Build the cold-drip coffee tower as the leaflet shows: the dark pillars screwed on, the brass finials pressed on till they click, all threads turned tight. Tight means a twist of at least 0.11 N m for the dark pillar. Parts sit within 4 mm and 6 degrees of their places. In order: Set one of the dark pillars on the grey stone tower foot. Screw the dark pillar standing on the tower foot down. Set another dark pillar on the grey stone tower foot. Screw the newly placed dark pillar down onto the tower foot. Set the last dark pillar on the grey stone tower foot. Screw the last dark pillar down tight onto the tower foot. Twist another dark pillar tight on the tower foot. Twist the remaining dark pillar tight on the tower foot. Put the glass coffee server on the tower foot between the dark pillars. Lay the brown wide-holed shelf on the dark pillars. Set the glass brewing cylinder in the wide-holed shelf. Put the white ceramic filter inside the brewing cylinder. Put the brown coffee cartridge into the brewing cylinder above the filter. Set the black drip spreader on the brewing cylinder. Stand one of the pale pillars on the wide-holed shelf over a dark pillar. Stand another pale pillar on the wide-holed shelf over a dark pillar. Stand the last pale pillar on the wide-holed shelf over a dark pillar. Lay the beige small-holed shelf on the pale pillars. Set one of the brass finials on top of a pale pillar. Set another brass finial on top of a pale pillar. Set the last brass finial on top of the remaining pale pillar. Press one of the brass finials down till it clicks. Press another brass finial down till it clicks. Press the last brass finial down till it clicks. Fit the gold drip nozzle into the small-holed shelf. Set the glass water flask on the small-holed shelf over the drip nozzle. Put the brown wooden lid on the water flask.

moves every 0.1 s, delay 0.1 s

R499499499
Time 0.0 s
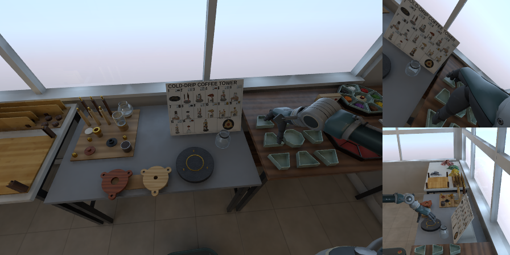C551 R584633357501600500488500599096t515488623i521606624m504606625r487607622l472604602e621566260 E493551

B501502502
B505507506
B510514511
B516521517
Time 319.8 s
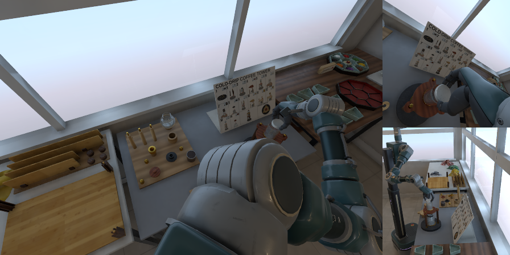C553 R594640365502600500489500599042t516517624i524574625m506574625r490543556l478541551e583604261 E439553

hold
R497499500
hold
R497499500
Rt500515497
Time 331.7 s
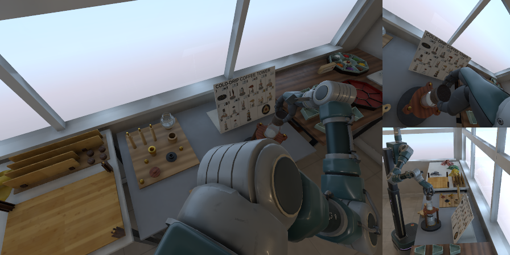C553 R593628366501600501489500599042t515517625i524574626m506574625r490542556l478542551e583605264 E439553

R498504499
hold
hold
R499499500
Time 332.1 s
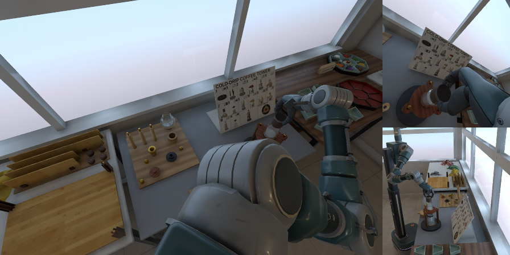C553 R594631366502600500489500599042t515517625i524574626m506574625r490542556l478542551e582606264 E439553

hold
R498499500
R497499500
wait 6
Rt502515497r500501499
hold
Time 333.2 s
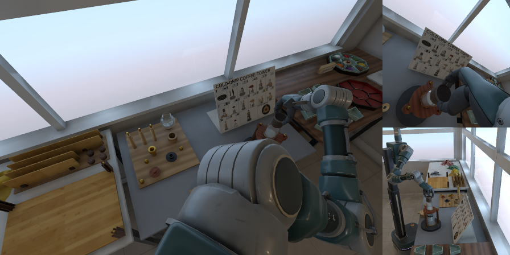C553 R594631366502600501489500599042t515517625i524574626m506574625r490542556l478542551e582606264 E439553

R498499499
hold
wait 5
R499500499
R499501499500500501500
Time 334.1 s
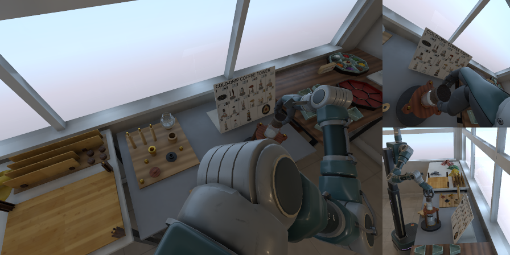C553 R594631366502600501489500599042t515517624i524574626m506574625r490543556l478542551e582606264 E439553

R500502499500500502500
R500503500499500502500
R499503500
R498504500
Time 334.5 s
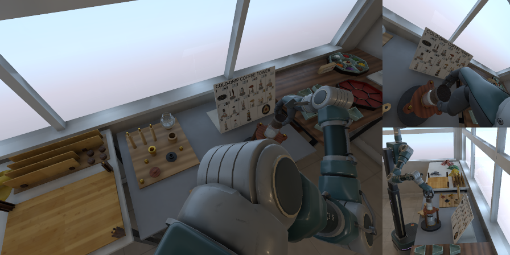C553 R594632366499600500489500599042t515517624i524574626m506574625r490543556l478542551e582606264 E439553

R498505500
R498505499
R498504499
R498504499
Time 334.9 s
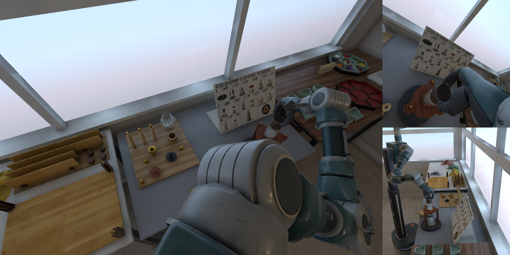C553 R594634366499600499489500599042t515517624i524574626m506574625r490543556l478542551e582607264 E439553

R499505500
R499505500
R499504500
R498504499
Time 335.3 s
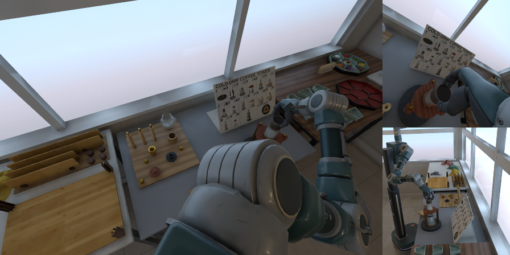C553 R594637366499600499489500599042t515517624i524574626m506574625r490543556l478542551e581608264 E439553

R498505499
R499505499
R499504500
R498504500
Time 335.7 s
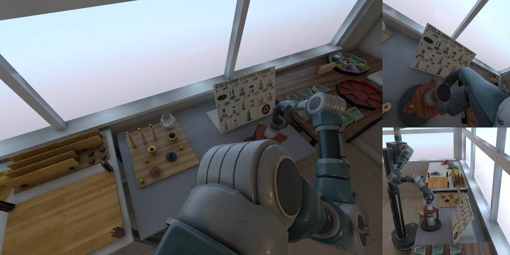C553 R594639366499600499489500599042t515517624i524574626m506574625r490543556l478542551e580608264 E439553

R498505500i498491498m500494499
R498505499
R499504499
R499504499
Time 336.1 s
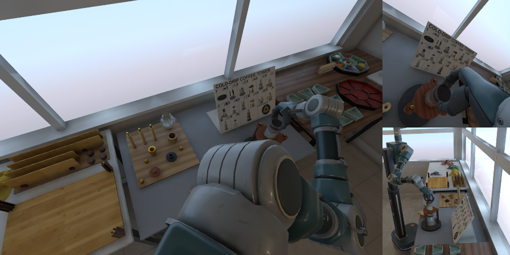C553 R594641366499600500489500599042t515517624i523574625m506574625r490543556l478542551e580609264 E439553

R498505499
R498505499
R499503499
R499499499
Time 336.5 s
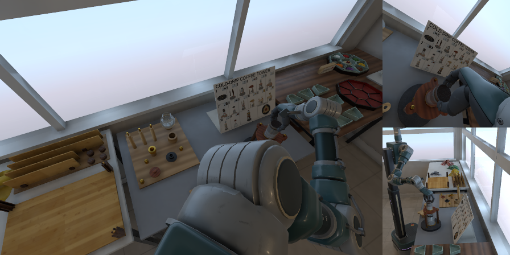C553 R594643366499600500489500599042t516517624i523574625m506573625r490543556l478542551e579610264 E439553

hold
Rt500516498
hold
hold
